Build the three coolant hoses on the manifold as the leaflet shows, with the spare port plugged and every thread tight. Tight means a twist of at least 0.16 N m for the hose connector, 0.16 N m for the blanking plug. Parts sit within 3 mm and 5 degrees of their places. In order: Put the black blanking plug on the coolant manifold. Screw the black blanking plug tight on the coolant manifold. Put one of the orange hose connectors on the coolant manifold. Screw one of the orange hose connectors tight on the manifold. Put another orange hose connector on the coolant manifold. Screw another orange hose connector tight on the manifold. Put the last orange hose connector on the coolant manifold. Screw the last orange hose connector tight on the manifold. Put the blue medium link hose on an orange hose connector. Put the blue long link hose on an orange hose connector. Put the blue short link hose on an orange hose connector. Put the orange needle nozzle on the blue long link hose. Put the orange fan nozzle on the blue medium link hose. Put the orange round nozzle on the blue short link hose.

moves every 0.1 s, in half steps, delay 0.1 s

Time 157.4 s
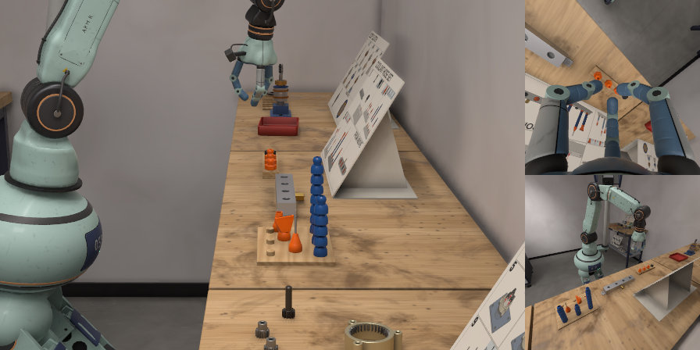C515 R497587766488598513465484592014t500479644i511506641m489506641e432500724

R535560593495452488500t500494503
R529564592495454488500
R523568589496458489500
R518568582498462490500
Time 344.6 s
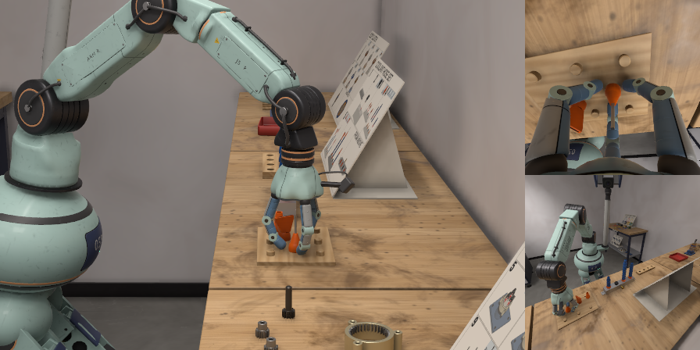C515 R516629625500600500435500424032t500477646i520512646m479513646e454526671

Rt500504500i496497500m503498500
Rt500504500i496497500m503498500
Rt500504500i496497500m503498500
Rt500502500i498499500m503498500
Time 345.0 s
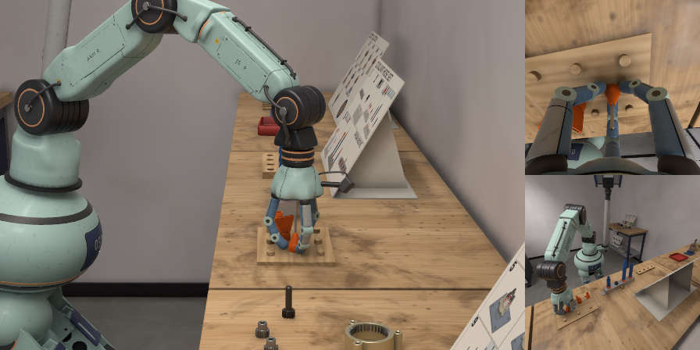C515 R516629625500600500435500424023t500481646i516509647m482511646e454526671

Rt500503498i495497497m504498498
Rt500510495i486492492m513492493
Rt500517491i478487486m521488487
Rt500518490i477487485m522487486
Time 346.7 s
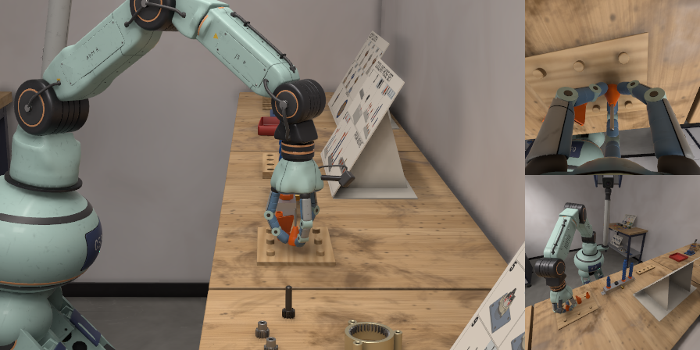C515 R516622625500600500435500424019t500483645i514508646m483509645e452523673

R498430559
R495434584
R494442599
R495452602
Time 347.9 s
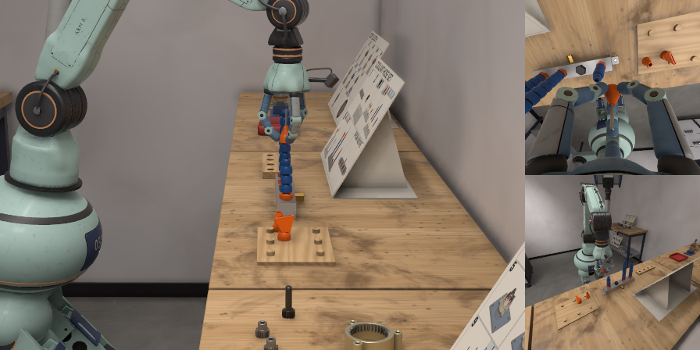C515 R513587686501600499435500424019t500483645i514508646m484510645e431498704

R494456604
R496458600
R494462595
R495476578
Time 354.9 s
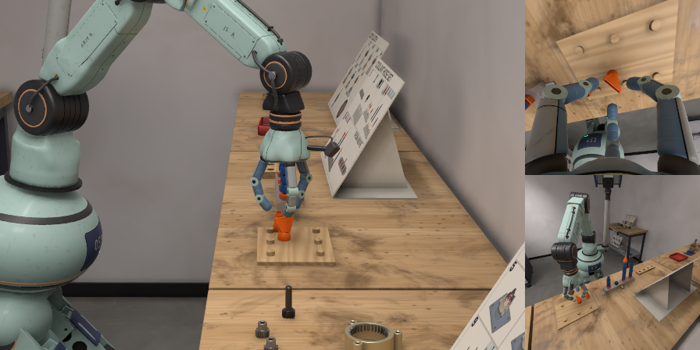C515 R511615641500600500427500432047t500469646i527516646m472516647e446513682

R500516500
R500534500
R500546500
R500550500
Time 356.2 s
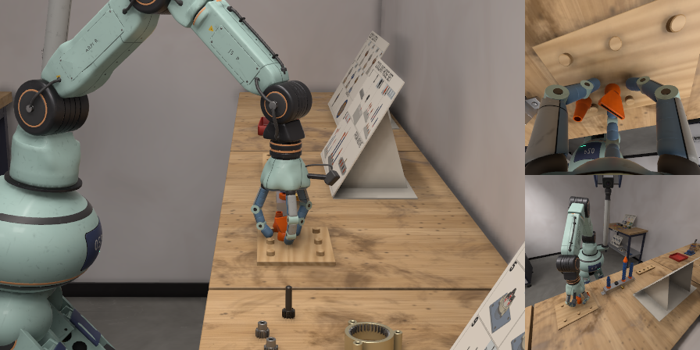C515 R512629641500600500427500432041t500472646i525515646m475514647e451518680

Rt500504500i497498500m504497500
Rt500504500i497498500m504497500
Rt500504500i497498500m504497500
Rt500504500i497498500m504498500
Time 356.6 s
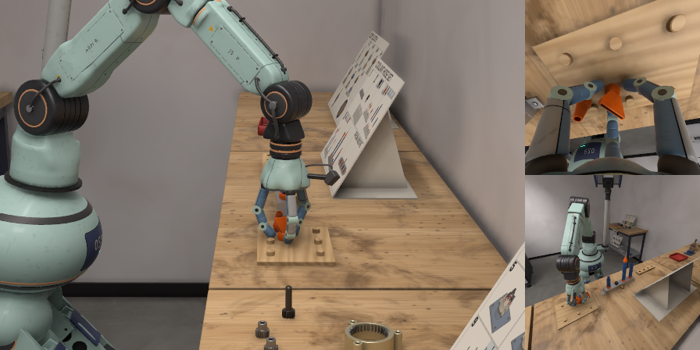C515 R512629641500600500427500432032t500477646i522513646m479512647e451518680

Rt500504500i497498500m505498500
Rt500504500i497498500m505498500
Rt500504500i497498500m505498500
Rt500499500i497498500m500499500
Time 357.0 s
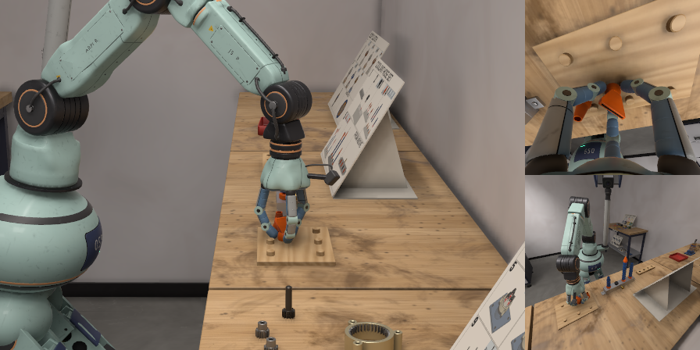C515 R512629641500600500427500432023t500481647i518511646m484510647e451518680

Rt500504498i496498498m505496497
Rt500511494i487493493m515491491
Rt500519491i480489488m523487486
Rt500519490i479488487m523487485
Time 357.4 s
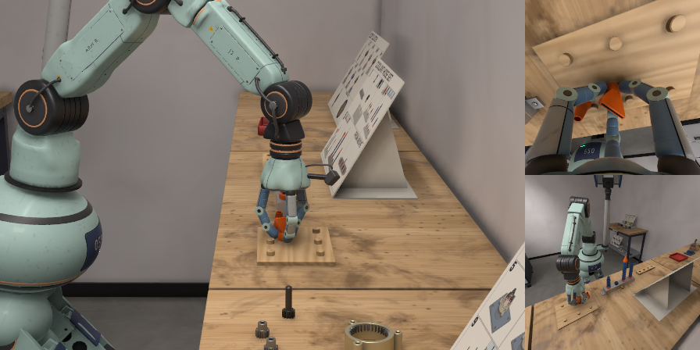C515 R512629641500600500427500432020t500483646i516509645m485509646e451518680

Rt500513494i485492492m516490491
Rt500512494
hold
hold
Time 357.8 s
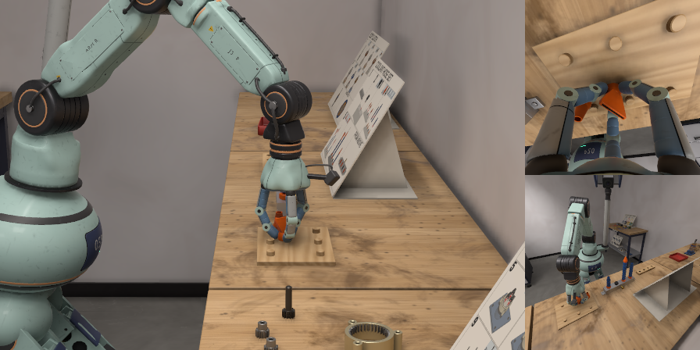C515 R512629641500600500427500432019t500483646i516510645m485509646e451518680

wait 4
R500498500
R500486500
R499470502
R495450506500496500500
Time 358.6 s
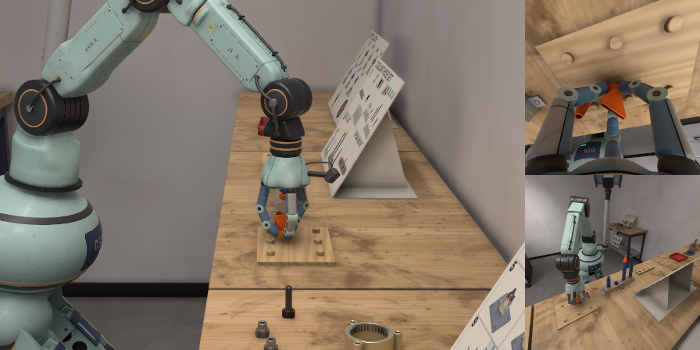C515 R512626641500600500427500432019t500483646i516510645m485509646e449516680

R489436519500492500500
R475432546499482502500
R463430571499474502500t500513494i485490492m517489490
R464432587502472501500
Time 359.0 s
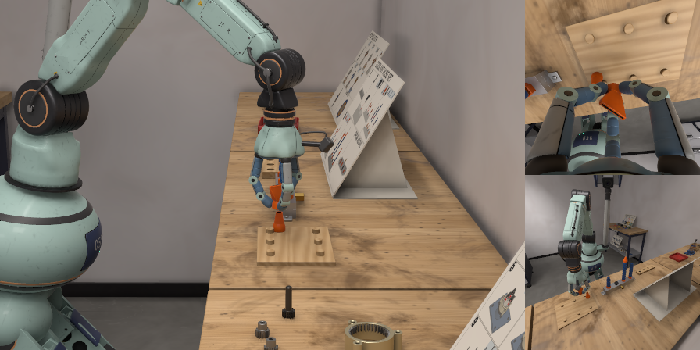C515 R506611651500600499436499423019t500483646i516509645m485509646e440506689

R471434592502470501500t500515493i482489490m519487488
R480434595502470501500t500517491i480489488m521486486
R490432598502470501500i479488487m522486485
R497432598502470501500
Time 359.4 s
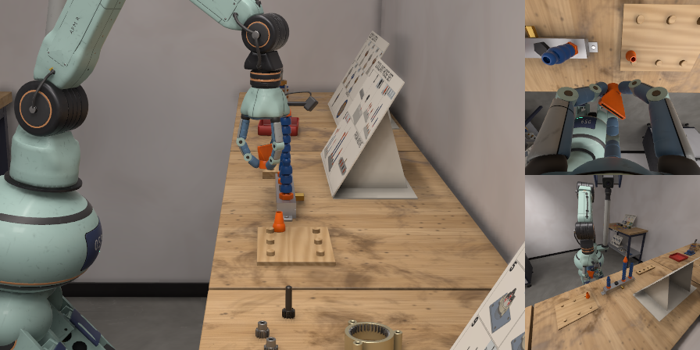C515 R502596672501600499455499411019t500483646i516509645m485508646e428497700

R499434598501470503500
R501432598501470503500
R503432599502470501500
R503432599502470501500
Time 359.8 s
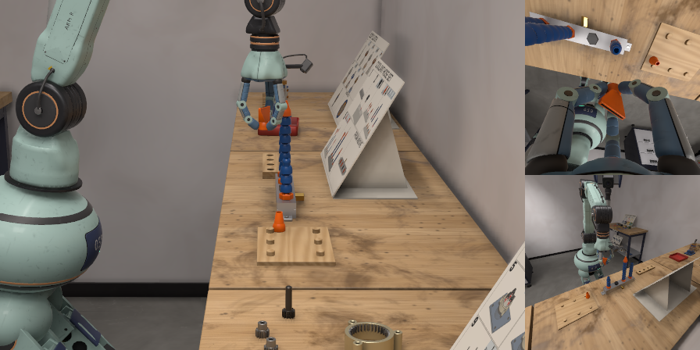C515 R502581693500600499477499403019t500483646i516509645m486508646e420493706

R504432597502470501500
R510432598504468502500
R520434596504470502500
R531440595502470501500
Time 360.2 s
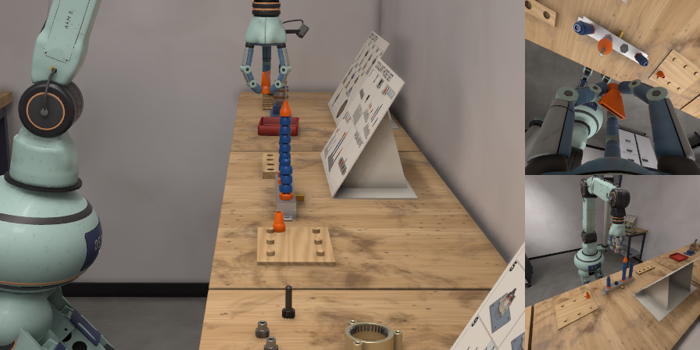C515 R504566714500600499500499400019t500483646i516509645m486508646e418492710

R542456592502470501500
R539512575502470501500
R529572550502474501500
R515600525502486501500
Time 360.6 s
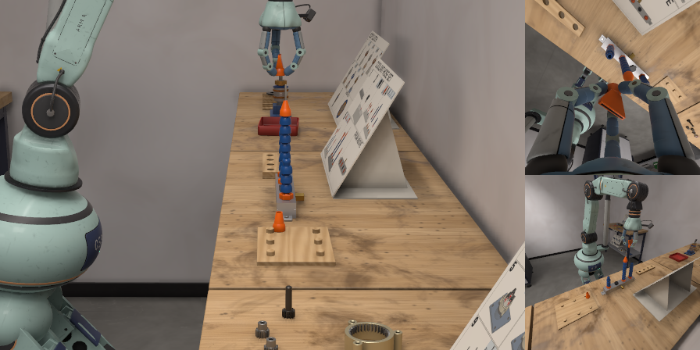C515 R511568730499600499522499402019t500483646i516509645m486508646e427496714

R503602508
R498580499
R498554499501500498500
R500528500
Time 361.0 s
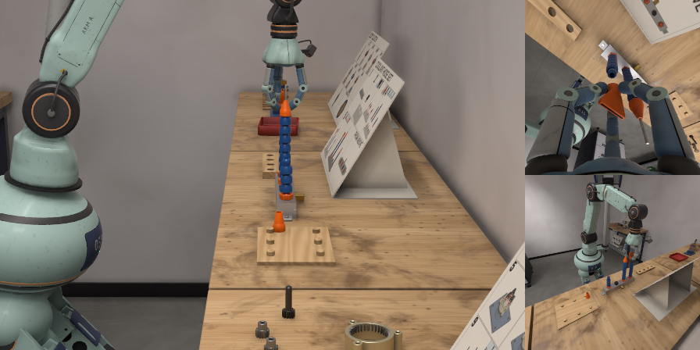C515 R512586731499600499523500403019t500483646i516509645m486508646e431498715

R500508500t500513494i486492493m515489491
hold
hold
R503504504503500499500
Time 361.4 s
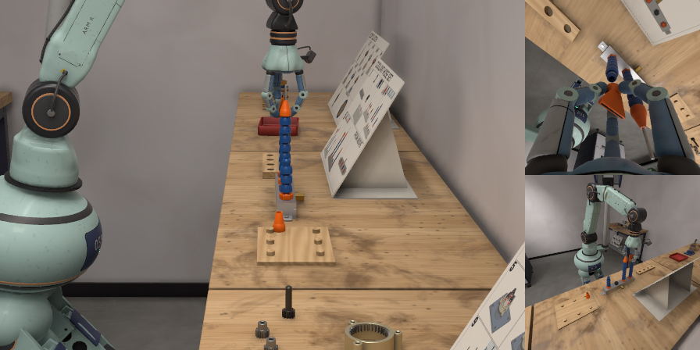C515 R512587731500600500523500403019t500483646i516509645m485508646e431498715

R507508508504500500500
R506510510
R506510510503502499500
R504512506
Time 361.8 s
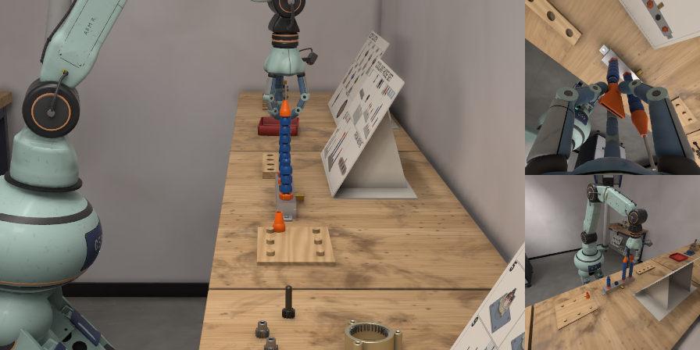C515 R513589734500600502523502403019t500483646i516509645m485508646e433499715

R502514501502500501500
R500516500
R500516500
R500514500
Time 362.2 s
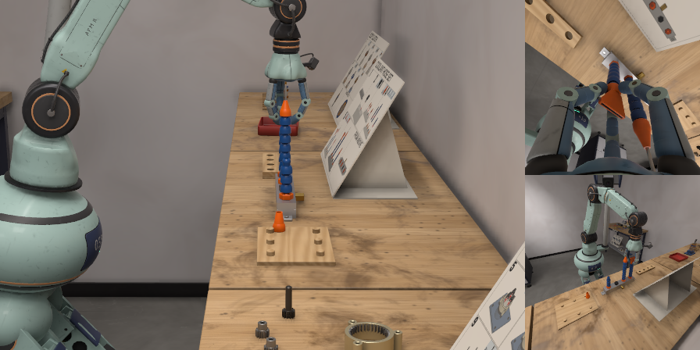C515 R514592734500600503523503403019t500483646i516509645m485508646e434500715

R500516500t500514493i485491492m516490491
R500518500t500516492i483489490m519488489
R500522500t500518491i481488489m521487487
R500522500t500518490i480488488m522487486
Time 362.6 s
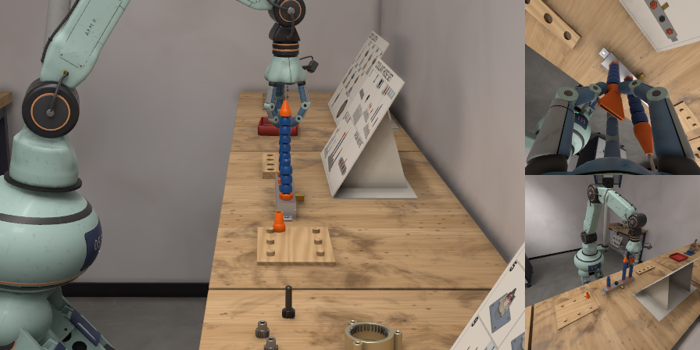C515 R513593734500600503523503403019t500483646i516509645m485508646e434500715

R500522500
R500518500
R500516500
R500508500
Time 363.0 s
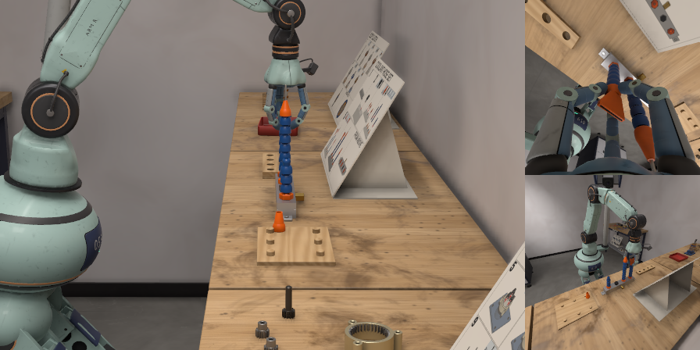C515 R513594734500600503523503403018t500483645i516509645m486508645e435500715

R500502500
R500498500
R500494500
R500494500t500515493i482490490m520489488
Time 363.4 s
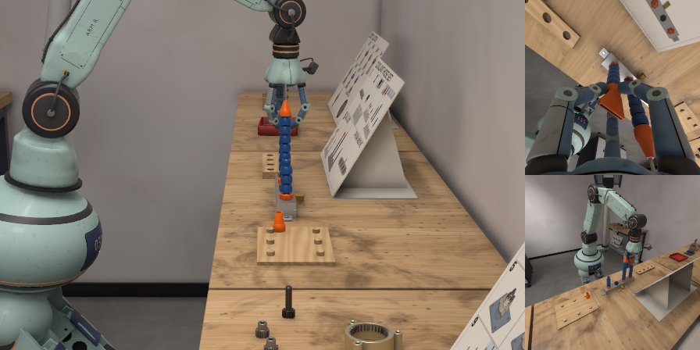C515 R513594734500600503523503403019t500483645i516509645m485508646e434500715

Rt500513494i485491492m517490490
Rt500515493i482490490m520489488
Rt500517491i480489488m522487486
Rt500514494i484491491m518490490
Rt500505498i494497497m506496497
Rt500499500i501500500m499500500
Rt500497500i503502500m497502500
Rt500495500i504502500m496502500
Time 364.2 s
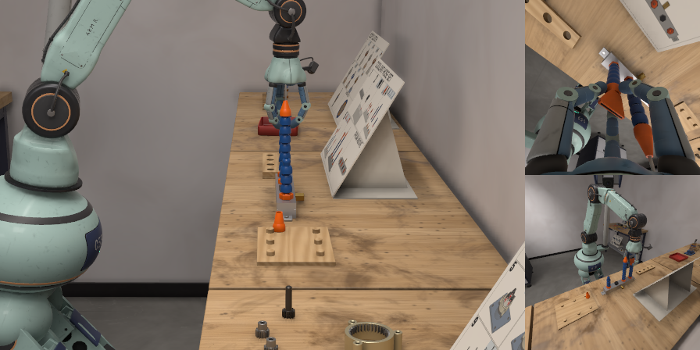C515 R514593734500600503523503403022t500481646i517510646m484509647e434500715

Rt500487500i511507501m488507500
Rt500489500i508505501m490506500
hold
Ri502501500
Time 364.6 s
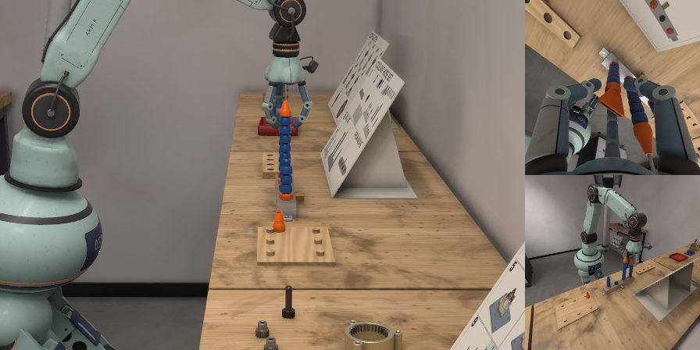C515 R513593734500600503523503403044t500469646i526515646m474515646e434500715

hold
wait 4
R500498500
R500486500
R502470501
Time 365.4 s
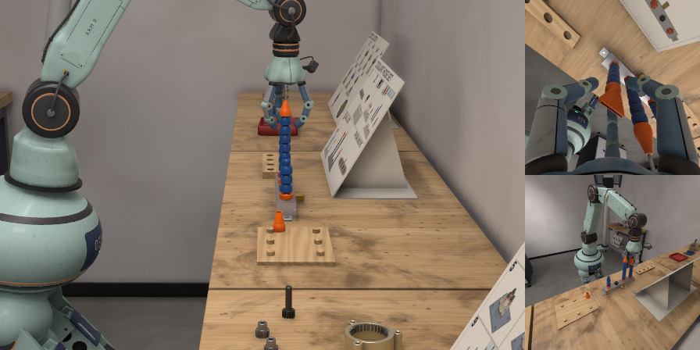C515 R513592734500600503523503403047t500468646i527516646m472516646e434500715

R502450501496500498500
R499432502494500499500
R500412500
R503396499499498502500
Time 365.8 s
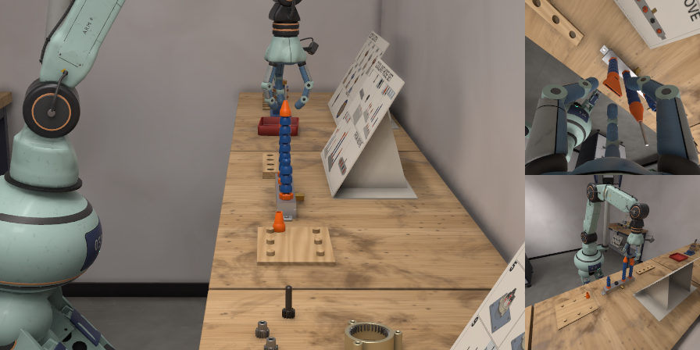C515 R514577734500600500523500403047t500468646i527516646m472516646e430498715

R501388498500492500500
R500394491500484500500
R499430457500478500500
R497480420499476502500
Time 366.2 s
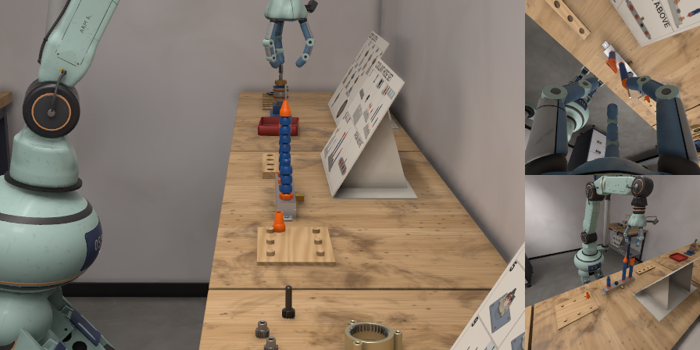C515 R513556730501600500533500406047t500468646i527516646m472516646e428496714

R495526404499476502500
R495558404500476500500
R495570409500476500500
R495572411500474500500
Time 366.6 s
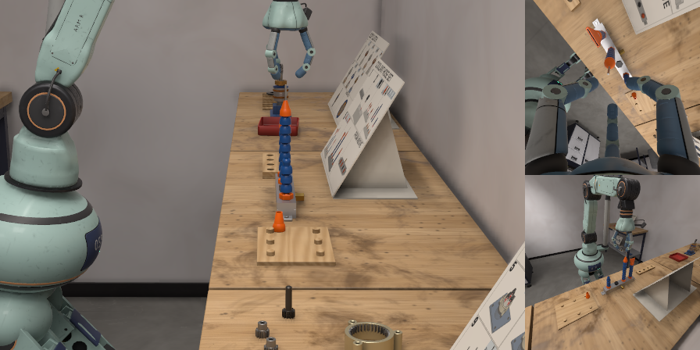C515 R512566709500600501550500413047t500468646i527516646m472516646e426495709

R495572411500474500500
R495574411498476499500
R496574411498476499500
R496572411498476499500
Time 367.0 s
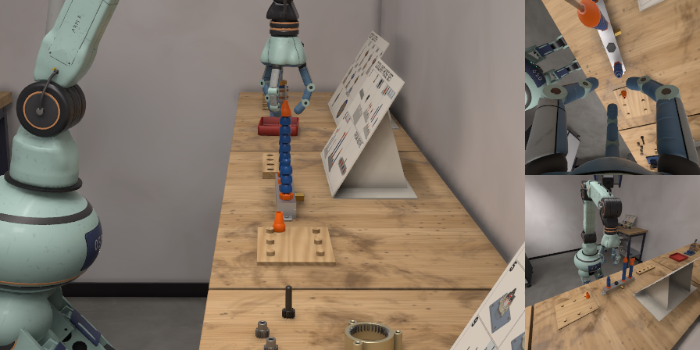C515 R511582689500600501566501425047t500468646i527516646m472516646e429497704

R496570411498476499500
R495572411500474500500
R495574411500474500500
R496574413498476499500
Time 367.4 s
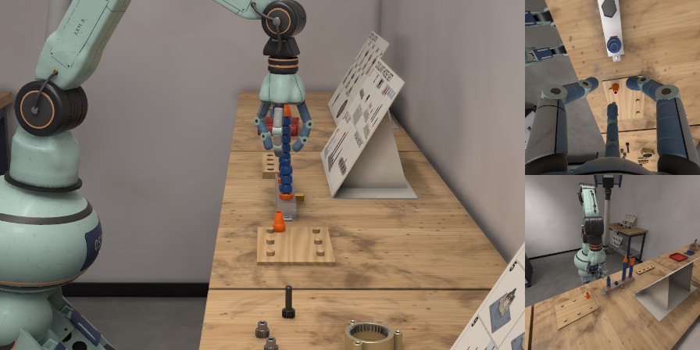C515 R510598669499600501579501439047t500468646i527516646m472516646e436502696

R496576422498478499500
R498574437499480497500
R497564461498486499500
R499548484498494499500
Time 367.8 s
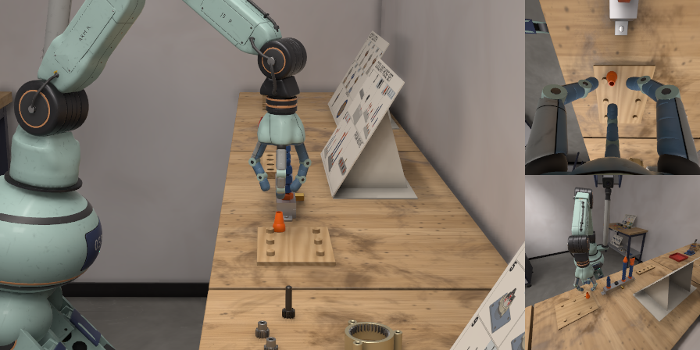C515 R509614655500600501587501451047t500468646i527516646m472516646e443508689

R501524498
hold
R499500502
hold
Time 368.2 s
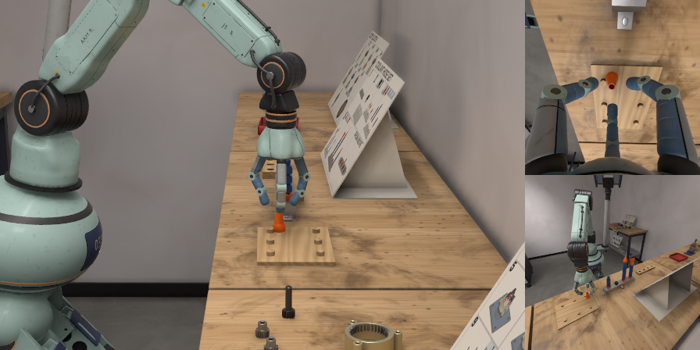C515 R509617655500600500588500452047t500468646i527516646m472516646e444509688

R500502500
R500512500t500505499i493496498m506496498
R500526500t500503500i498499500m502499500
R500538500t500507498i492495497m509495497
R497544501t500499501i501501501m499501501
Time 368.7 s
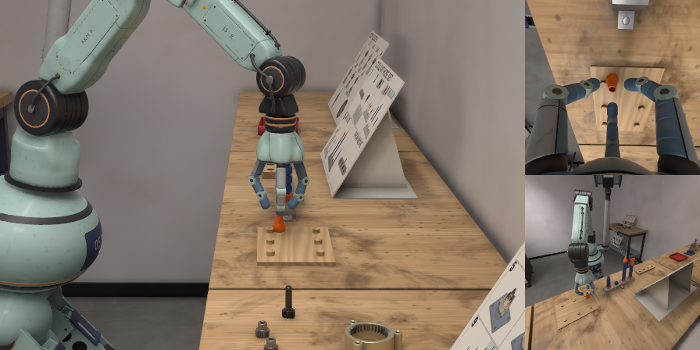C515 R510621655500600500587500452040t500472646i524514646m476514646e446511688

R497538501i502501501
R500526500t500497501
R500512500
hold
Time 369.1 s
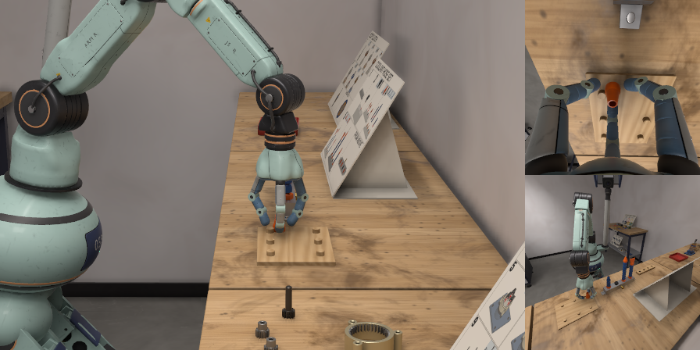C515 R509629655500600500587500452041t500471647i525514646m475514646e448513686

hold
Rt500505500i496498500m504498500
hold
Ri496498500m504498500
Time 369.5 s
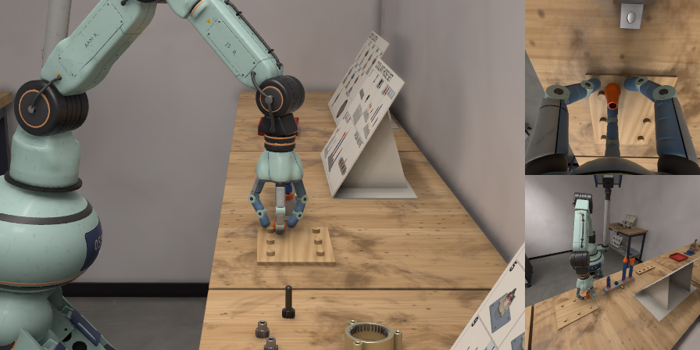C515 R509629655500600500587500452036t500474646i522513646m477513646e448513687

Rt500505500i496498500m504498500
Ri496498500m504498500
Rt500505500i496498500m504497500
Rt500505500i496498500m504497500
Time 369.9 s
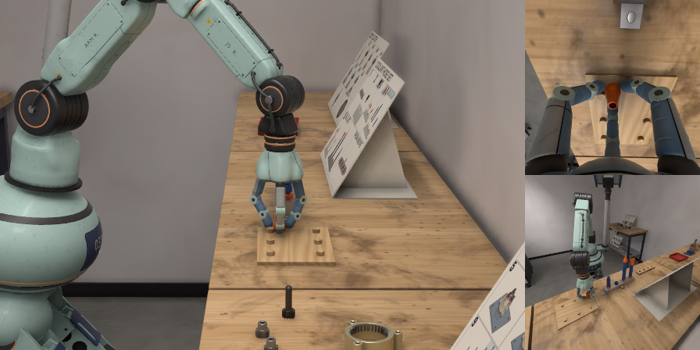C515 R509628655500600500587500452026t500479646i518511646m482511646e448513687

Rt500505500i496498500m504497500
Rt500499500i498499500m500499500
R500502500t500506497i491495496m509495496
Rt500514493i483490490m518490490
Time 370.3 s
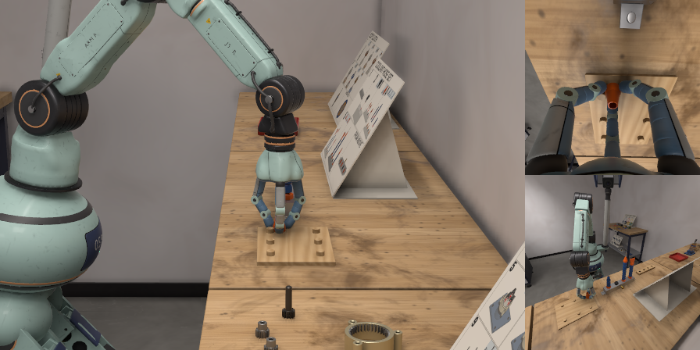C515 R509629655500600500587500452022t500481647i516510647m483510647e448513687

Rt500520490i477486485m524487485
hold
hold
Rt500517491
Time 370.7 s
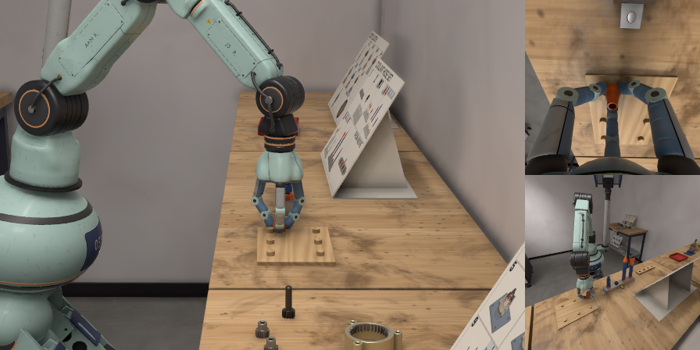C515 R509629655500600500587500452019t500483646i515509646m484509646e448513686

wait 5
R500492500
R500478500
R502462505
R503452517500498500500
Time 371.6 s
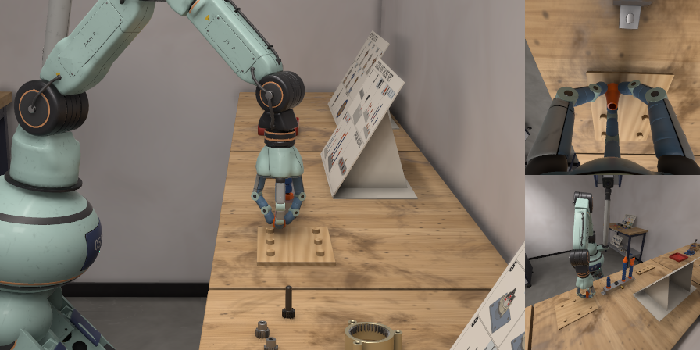C515 R509624655500600500587500452019t500483646i515509646m484509646e446511688

R506442538500496500500
R510434558501494503500
R512428571501492503500
R514426576500492500500
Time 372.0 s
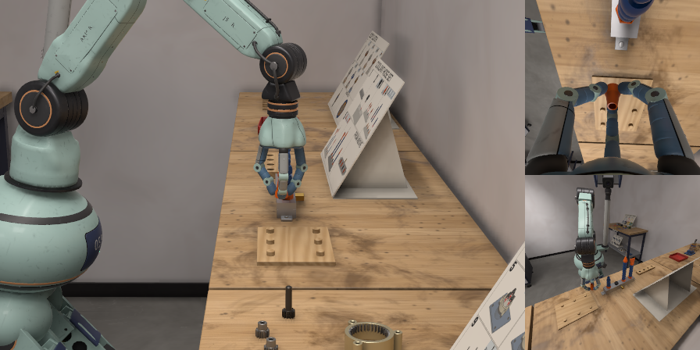C515 R511610667500600500590500455019t500483646i515509646m484509646e441505694

R513430578500492500500
R511436572502492501500
R510456556502494501500
R508484539i480486486
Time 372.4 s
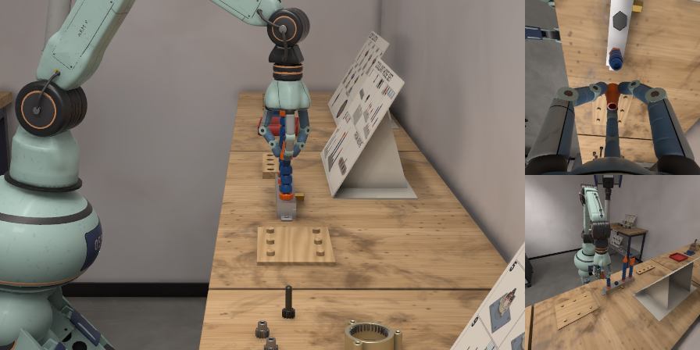C515 R514596682500600500592500460019t500483646i515509646m484509646e436501701

R505500522
hold
hold
hold
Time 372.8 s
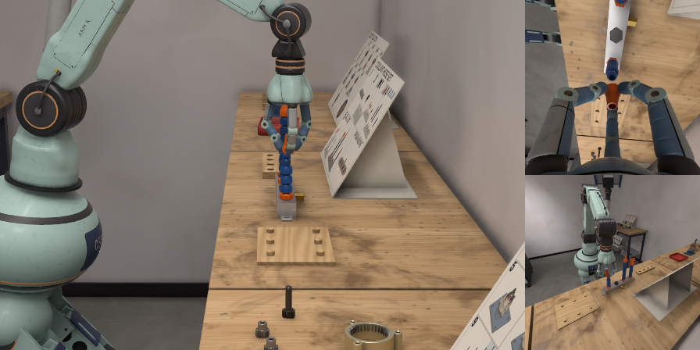C515 R514596685500600500592500461019t500483646i515509646m484509646e436501702

hold
R499506506
R496510513
R495510515
